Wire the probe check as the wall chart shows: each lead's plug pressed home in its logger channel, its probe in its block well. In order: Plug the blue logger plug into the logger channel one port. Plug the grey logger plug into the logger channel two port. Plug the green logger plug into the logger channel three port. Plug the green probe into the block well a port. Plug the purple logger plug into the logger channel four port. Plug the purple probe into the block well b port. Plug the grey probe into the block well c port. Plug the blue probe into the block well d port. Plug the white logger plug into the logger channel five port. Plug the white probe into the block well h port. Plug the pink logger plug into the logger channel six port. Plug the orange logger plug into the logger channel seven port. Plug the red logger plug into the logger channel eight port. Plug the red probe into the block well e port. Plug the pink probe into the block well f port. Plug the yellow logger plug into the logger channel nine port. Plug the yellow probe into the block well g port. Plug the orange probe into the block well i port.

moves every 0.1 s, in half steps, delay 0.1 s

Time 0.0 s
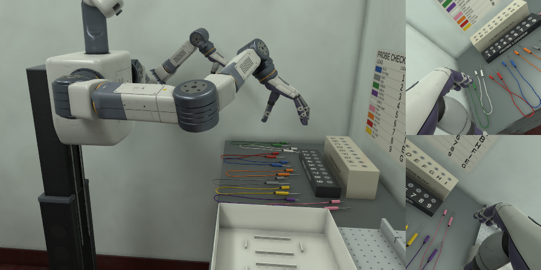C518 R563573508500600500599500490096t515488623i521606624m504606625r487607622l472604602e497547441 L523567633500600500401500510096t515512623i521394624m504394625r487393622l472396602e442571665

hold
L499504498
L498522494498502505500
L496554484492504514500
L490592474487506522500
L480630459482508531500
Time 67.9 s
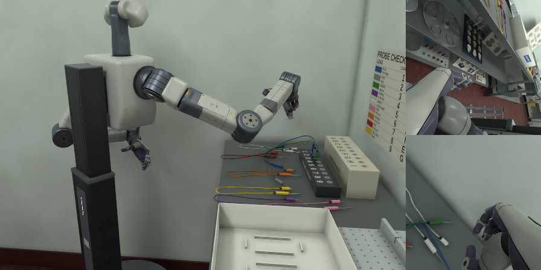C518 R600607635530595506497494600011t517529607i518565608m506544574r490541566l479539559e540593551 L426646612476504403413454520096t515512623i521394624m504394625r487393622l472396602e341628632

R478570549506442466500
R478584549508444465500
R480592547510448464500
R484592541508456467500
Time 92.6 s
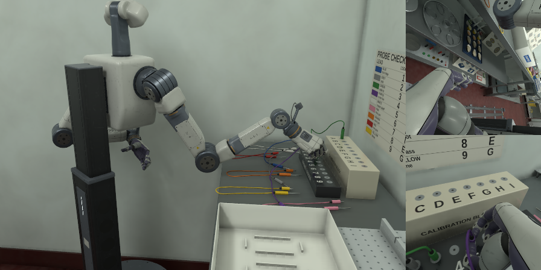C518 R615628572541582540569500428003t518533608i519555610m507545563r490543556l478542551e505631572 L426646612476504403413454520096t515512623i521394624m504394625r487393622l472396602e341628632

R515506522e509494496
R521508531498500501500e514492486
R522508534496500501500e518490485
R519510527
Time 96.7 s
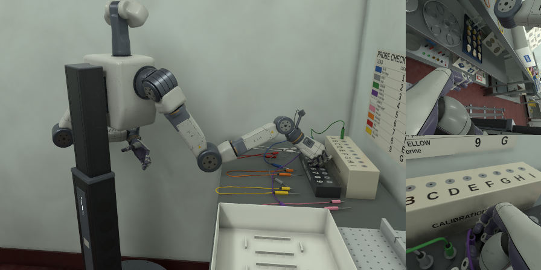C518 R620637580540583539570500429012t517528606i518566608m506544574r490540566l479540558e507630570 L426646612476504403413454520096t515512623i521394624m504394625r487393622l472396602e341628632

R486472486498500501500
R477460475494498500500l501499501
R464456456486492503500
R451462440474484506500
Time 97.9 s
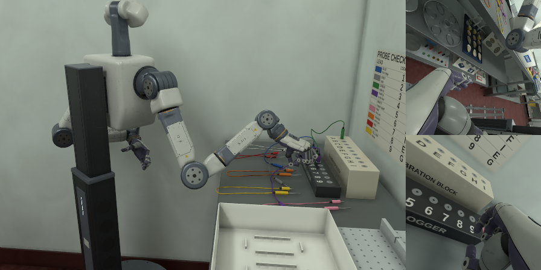C518 R591629541519597488594478472011t517529606i518566608m506544574r490540566l479539560e494632534 L426646612476504403413454520096t515512623i521394624m504394625r487393622l472396602e341628632

R432510413446460517500
R432510415447460519500
R436512420449460518500
R440518423451460517500e416448417
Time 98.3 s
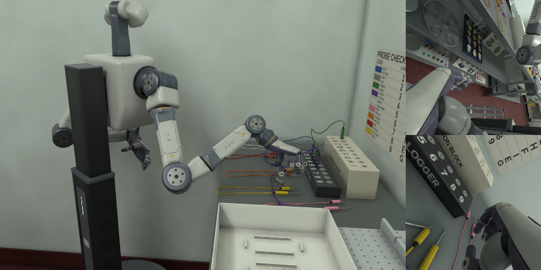C518 R578630523516590459599485505011t517529606i518566608m506544574r490540566l479539560e480627514 L426646612476504403413454520096t515512623i521394624m504394625r487393622l472396602e341628632

R448524434458466514500e423452434
R459530450468474512500
R474532467480484508500
R486528482491492504500
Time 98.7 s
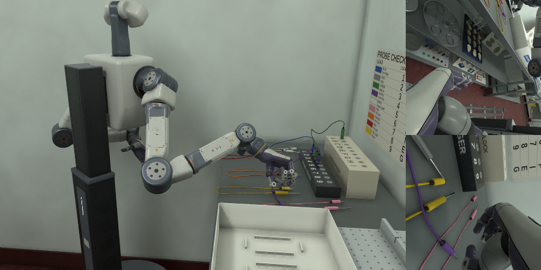C518 R569635511520578441596498529011t517529606i518566608m506544574r490540566l479539560e465618501 L426646612476504403413454520096t515512623i521394624m504394625r487393622l472396602e341628632

R495522493496496501500
hold
hold
hold
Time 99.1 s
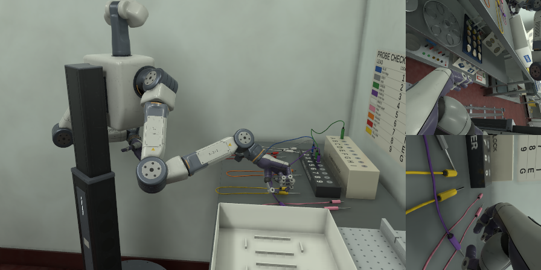C518 R568638509520577439595500531011t517529606i518566608m506544574r490540566l479539560e462617500 L426646612476504403413454520096t515512623i521394624m504394625r487393622l472396602e341628632

R503512490
R503524481500498500500
R505532474
R506532476500498500500
R504532483500498500500
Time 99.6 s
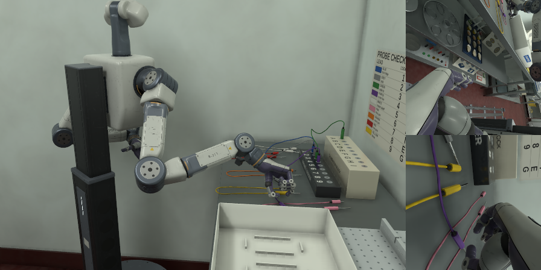C518 R569642507521577439595500532011t517529606i518566608m506544574r490540566l479539560e460617500 L426646612476504403413454520096t515512623i521394624m504394625r487393622l472396602e341628632

R502532493
R500528500
R501524502
R500518500
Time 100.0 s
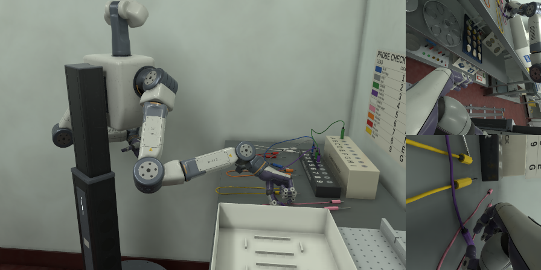C518 R569647505521577439594500533011t517529606i518566608m506544574r490540566l479539560e459618501 L426646612476504403413454520096t515512623i521394624m504394625r487393622l472396602e341628632

R500514500
R500508500
hold
hold
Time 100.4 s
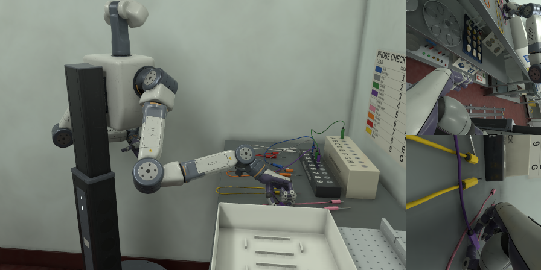C518 R569650505522576439594499533011t517529606i518566607m506544574r490540566l479539560e458619501 L426646612476504403413454520096t515512623i521394624m504394625r487393622l472396602e341628632

hold
R498502501t501504500i500495500
R498500501
hold
Rt500502500i500495500
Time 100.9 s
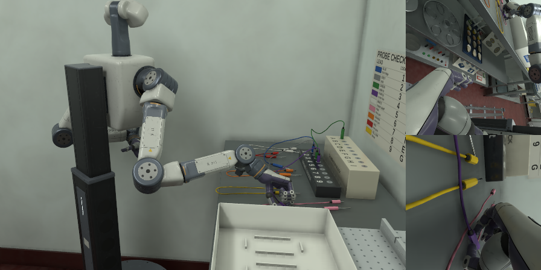C518 R569650505521577439594500533006t517532606i518562607m506544574r490540566l479539560e458619501 L426646612476503403413454520096t515512623i521394624m504394625r487393622l472396602e341628632

Rt500502500
Rt500498500i500495500
Ri500499500
Rt501506497i501494497m500500499r500500499l500500499
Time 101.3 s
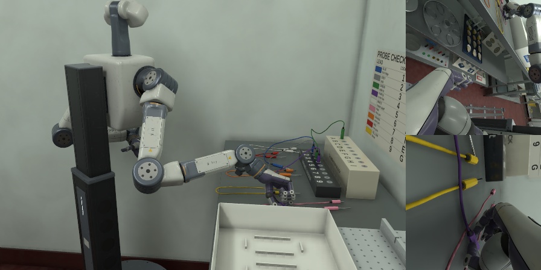C518 R569649505521577439594500533004t517532606i518558608m506544574r490540566l479539560e458619501 L426646612476504403413454520096t515512623i521394624m504394625r487393622l472396602e341628632

Rt502516493i503487492m500500497r500500497l500500497
Rt503521489i504482488
R502500499t502517491i503484490m500500497r500500497l501500497
R502500499t502516491m500500497r500500497l501501497
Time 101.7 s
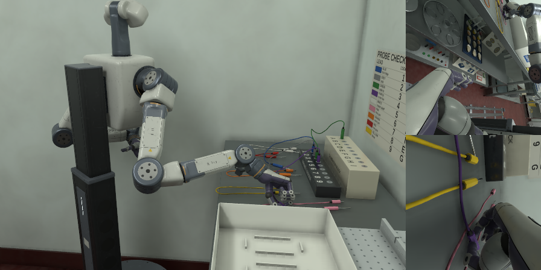C518 R569649505521577439594500533002t518534606i518558607m506544571r490540564l479539557e458619501 L426646612476504403413454520096t515512623i521394624m504394625r487393622l472396602e341628632

Rt501513493i502487492m500500497
R500498500t501516491i502485490m500500497r500500497l500500498
R500496500t502517489i502483488m500500497r500500497l500500498
R498486501t503518489i501482487m500500497l500500498
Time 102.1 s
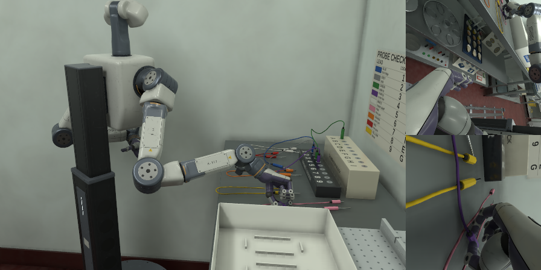C518 R569649505521577439594500533001t517535606i521558608m506544568r491540560l479539554e458618501 L426646612476504403413454520096t515512623i521394624m504394625r487393622l472396602e341628632

R500466504502500499500t503514492i502485490m500500497r500501497l500501498
R500450517506504500500t502510494i502489493m500500497l500501498
R504442537512508497500t501508495i502492495m500500497
R511444562522512496500t500508495m500501498r499501499l500501499
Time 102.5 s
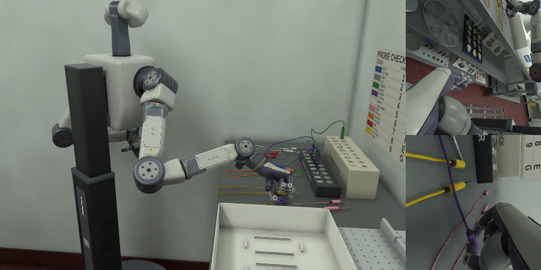C518 R569642507521578441595499532002t519534606i518557608m506544564r491541557l479540552e459618500 L426646612476504403413454520096t515512623i521394624m504394625r487393622l472396602e341628632

R521450586529516493500
R528456605535520491500
R533462616539522491500r500502499l500501500e577540560
R532466621541522490500e578538568
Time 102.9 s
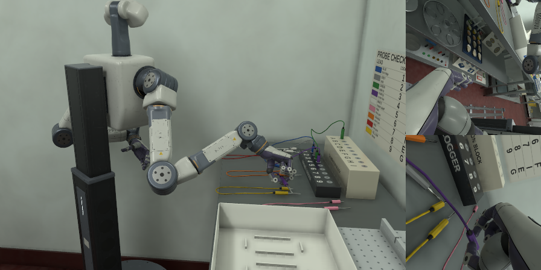C518 R573634524519587455597489520002t518534606i519557608m506545562r490541556l478541551e469623506 L426646612476504403413454520096t515512623i521394624m504394625r487393622l472396602e341628632

R532468621541524490500t500509495i501491495
R531468619541524490500
R532468621543524490500t500508495i501492495
R532468621543522490500t501509495i502491495
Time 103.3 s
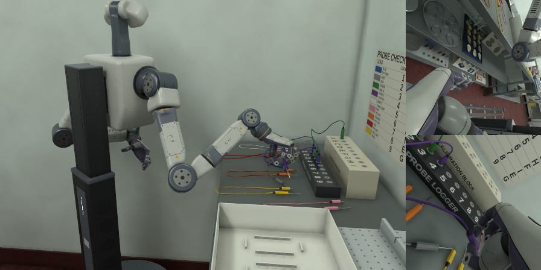C518 R579628548520596478598480500002t518534606i519558608m506545562r490543556l478542551e483630521 L426646612476504403413454520096t515512623i521394624m504394625r487393622l472396602e341628632

R531470619541522490500t500508495i501492495
R536466613541522490500t501510495i502490494
R540460602539522491500t501508496i501492495
R552450583539522489500t501510495i502490494
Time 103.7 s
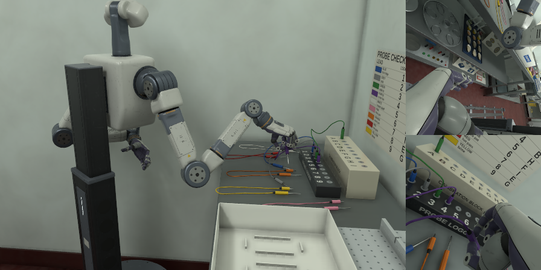C518 R585621571524597502595477479002t518534606i520558608m506545562r490543556l478542551e494634541 L426646612476504403413454520096t515512623i521394624m504394625r487393622l472396602e341628632

R565438561537520490500t501509495i500491494
R580428540537520490500t501510495i501490494e571466567
R590426523535520491500t501508496i501492495
R602432514537520490500
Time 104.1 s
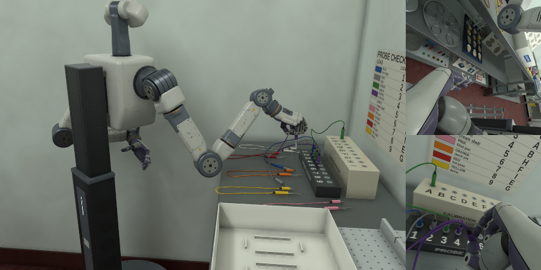C518 R598609583531593521589479461002t518534606i518558608m506545562r490543556l478542551e506631558 L426646612476503403413454520096t515512623i521394624m504394625r487393622l472396602e341628632

R608444512539520489500t501510494i502490494
R617458512541522488500t501512493i502488493
R621472513542524488500t501514492i503487492
R621484513543524490500t501516490i503485490
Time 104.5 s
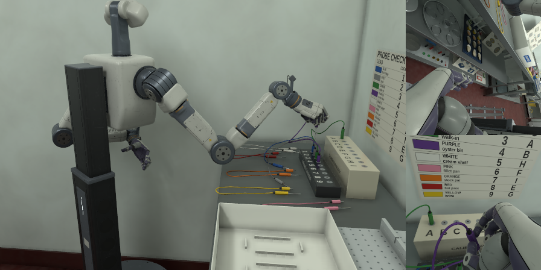C518 R619599587541583539582486444002t518534606i518558608m506545562r490543556l478542551e519621569 L426646612476503403413454520096t515512623i521394624m504394625r487393622l472396602e341628632

R615494513541524488500t502518489i504483489
R599504513535520491500t502519488i504482488
R577514511527516492500t503521487i504481487
R549522504517512493500
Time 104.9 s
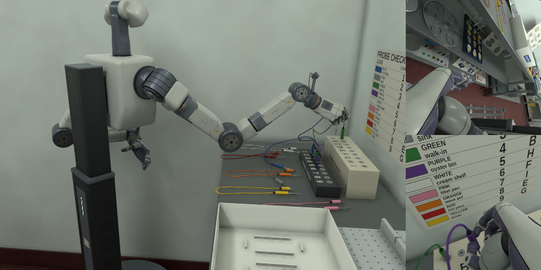C518 R641597590551568552573498431002t518534606i518558608m506545562r490543556l478542551e527611577 L426646612476503403413454520096t515512623i521394624m504394625r487393622l472396602e341628632

R524524501
R508520499504504499500
Rt501517490i503484490
Rt501513493i503488493m500501499r499501499l500500499
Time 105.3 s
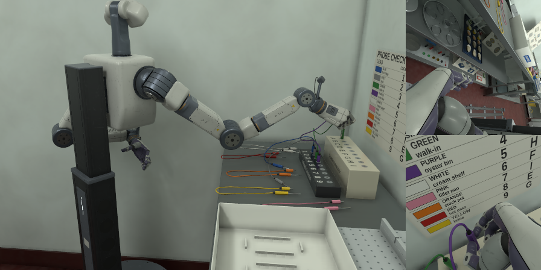C518 R646600591555564554570501428002t518534607i518557608m506545562r490543556l478542551e528609579 L426646612476503403413454520096t515512623i521394624m504394625r487393622l472396602e341628632

Rt501510495i502490495
hold
Rm500500501
hold
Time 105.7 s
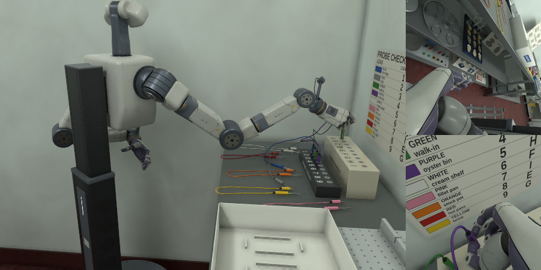C518 R646601591555564554569501428002t517535606i520558609m506546561r489544555l478542550e528609579 L426646612476504403413454520096t515512623i521394624m504394625r487393622l472396602e341628632

hold
Rr500499501l501500501
hold
hold
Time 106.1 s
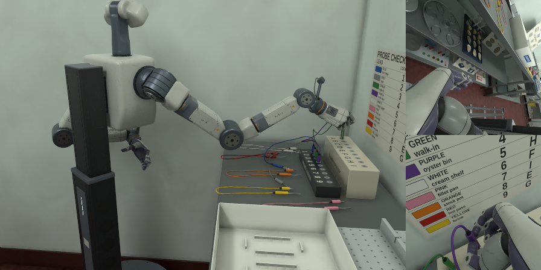C518 R646601591555564554569501428002t517535606i520558609m506546562r489543555l478542550e528609579 L426646612476504403413454520096t515512623i521394624m504394625r487393622l472396602e341628632

hold
hold
hold
hold
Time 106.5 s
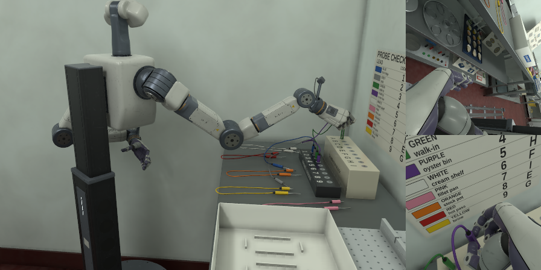C518 R646601591555564554569501428002t517535606i520558609m506546562r490543556l478542551e528609579 L426646612476504403413454520096t515512623i521394624m504394625r487393622l472396602e341628632

hold
hold
hold
hold
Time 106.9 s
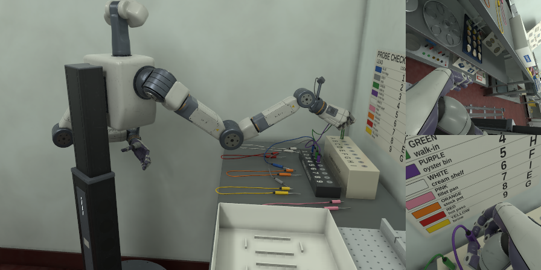C518 R646601591555564554569501428002t517535606i520558609m506546562r490543556l478542551e528609579 L426646612476504403413454520096t515512623i521394624m504394625r487393622l472396602e341628632

R505504507501500497500
R512508515503500497500
R522514528507500495500
R526516533510500494500
R523518532509498494500
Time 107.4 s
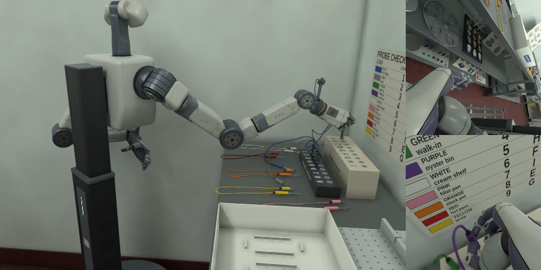C518 R648602593556562555569501428002t517535606i520558609m506546562r490543556l478542551e528609580 L426646612476504403413454520096t515512623i521394624m504394625r487393622l472396602e341628632

R518514523507500495500
R511510513503500497500
R504510505
R500512500
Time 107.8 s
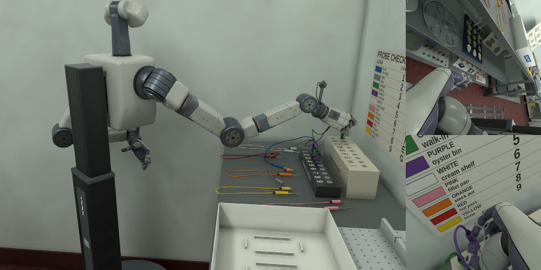C518 R651605598558558558570502428002t517535606i520558609m506546562r490543556l478542551e529607581 L426646612476504403413454520096t515512623i521394624m504394625r487393622l472396602e341628632

R499514498
R500512500t503509495
R500510500
R500506500
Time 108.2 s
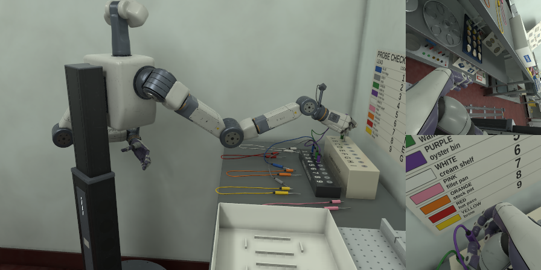C518 R652607598558558558570502428002t517535606i520558609m506546562r490543556l478542551e528608581 L426646612476504403413454520096t515512623i521394624m504394625r487393622l472396602e341628632

hold
hold
hold
R500502500t501509495
R498512501
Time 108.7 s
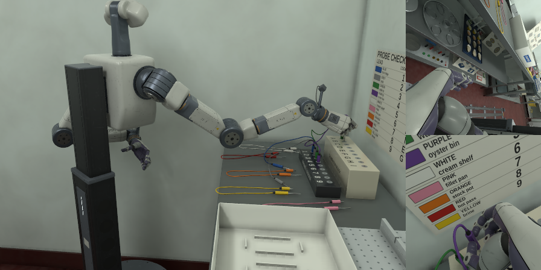C518 R652608598558558558570502428002t518534606i520557608m506546562r490543556l478542551e528608581 L426646612476504403413454520096t515512623i521394624m504394625r487393622l472396602e341628632

R497522499
R497528499498500505500
R500528500493500509500
R500530500488500513500t501511495i501489494
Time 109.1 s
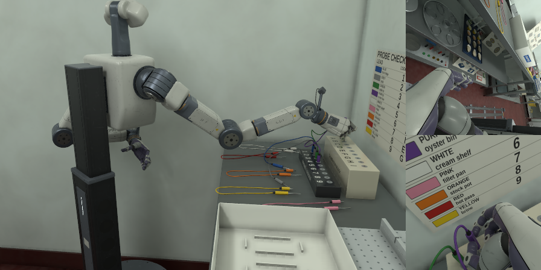C518 R651611598557558558570502428002t518534606i520557608m506546562r490543556l478542551e527609581 L426646612476504403413454520096t515512623i521394624m504394625r487393622l472396602e341628632

R500536500485500517500t501513494i501488492
R503536501489500515500t501515492i501486490
R501538502490500513500t501517491i501484489
R501538502t501519489i501482488
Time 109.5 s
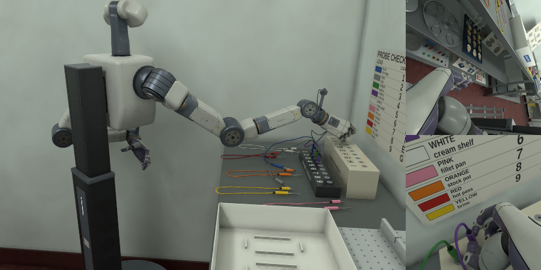C518 R651615598553567553570502428002t519534606i521557608m506546562r490543556l478542551e529607581 L426646612476504403413454520096t515512623i521394624m504394625r487393622l472396602e341627632

R501534502t501520488i502481487
R500524500
hold
hold
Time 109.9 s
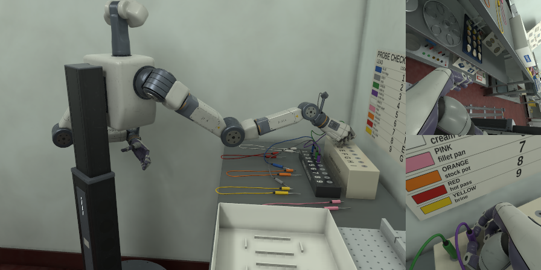C518 R651619598551569551570502428002t519534606i519557608m506546562r490543556l478542551e529607581 L426646612476504403413454520096t515512623i521394624m504394625r487393622l472396602e341628632

hold
R498504501t501511494i502489494
R498500501t500501500i500499500
Rt500498500i500502500
R501498502t500495500i499504500
Rt500493500i499508499m500499503r500499502l500499501
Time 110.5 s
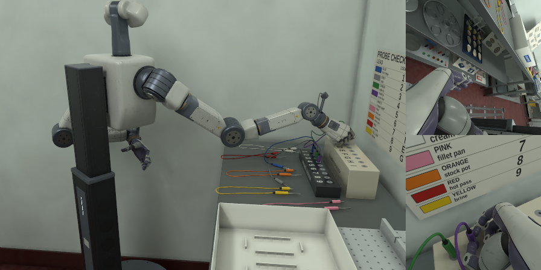C518 R651619597550570551570502428004t519533606i519559608m506546562r490543556l478542551e529607581 L426646612476504403413454520096t515512623i521394624m504394625r487393622l472396602e341628632

Rt499495500i498508499m500498507r500500504l501497503
Rt499498500i499504500m500498507r500499503l500499504
Rm500499507r500498506l500499503
Rm500500505r500498505l500501504
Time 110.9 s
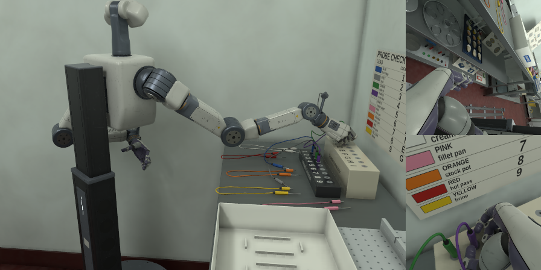C518 R651619598550570551570502428012t518528606i517566608m506543569r490542560l478540554e529607581 L426646612476504403413454520096t515512623i521394624m504394625r487393622l472396602e341628632

R497496497t500501500m500500504r500499505l501499504
R493488492r500500502l501499504
R483478485498498501500r500500502
R472466477494496500500
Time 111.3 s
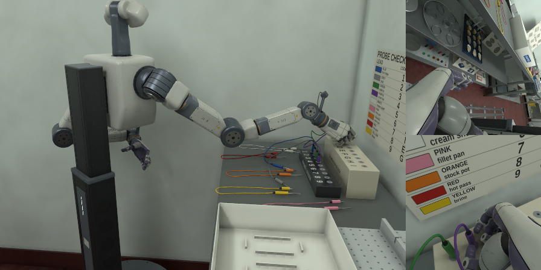C518 R650618597550570551570502428011t518528606i518566608m506543574r490540565l478539559e529607581 L426646612476503403413454520096t515512623i521394624m504394625r487393622l472396602e341628632

R455466468484490502500
R438476462474482504500
R426490460462474508500
R417506459452468510500
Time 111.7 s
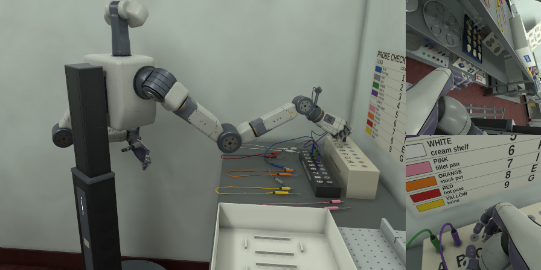C518 R641612590546576546575495434011t518529606i518566608m506543574r490540566l479539559e526612577 L426646612476503403413454520096t515512623i521394624m504394625r487393622l472396602e341628632

R413518459446464510500
R409526460442460510500
R409526460442460510500
R410528462442460510500
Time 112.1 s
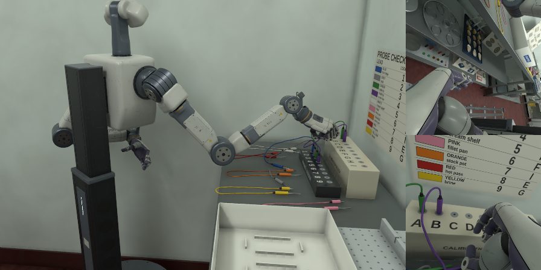C518 R624616582533591525588480458011t518529606i518566608m506543574r490540566l479539559e519621566 L426646612476504403413454520096t515512623i521394624m504394625r487393622l472396602e341628632

R409528460442462510500e457526407
R407530461442462512500
R407530461442462512500
R406530462440460513500
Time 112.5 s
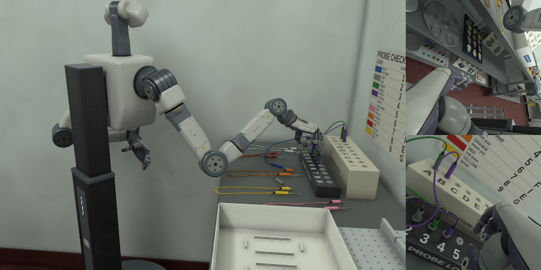C518 R606621573524597496596475490011t518529606i518566608m506543574r490540566l479539559e511627549 L426646612476504403413454520096t515512623i521394624m504394625r487393622l472396602e341628632

R406530462440460511500
R406532462442462510500
R407534461444462511500
R412538461446464510500
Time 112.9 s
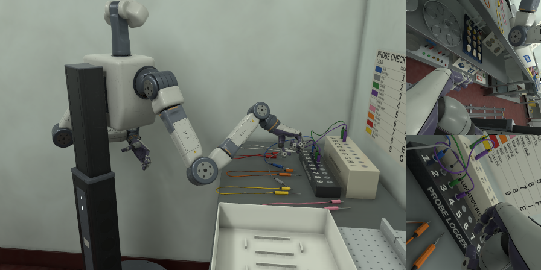C518 R588627564524590465596483523011t518529606i518566608m506543574r490540566l479539559e500628531 L426646612476504403413454520096t515512623i521394624m504394625r487393622l472396602e341628632

R425540467452470510500
R441544476462476508500
R462540485476484505500
R479534491488492503500
